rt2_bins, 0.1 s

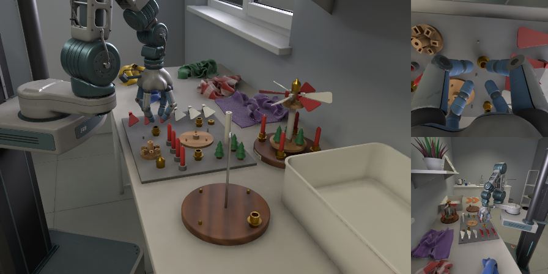R 327 184 90, 1 -1 -100, 20 98 0, 37, tips 0 -28 157, 28 0 157, 0 28 157, -29 0 157. Base. Camera 683 -854 563, -16 88 -45, 98 19 3

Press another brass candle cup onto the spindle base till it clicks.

0 127 129 127 128 128 128 196 128 128 128 128 128 128 128 128 128 128 128 128 128 128 128
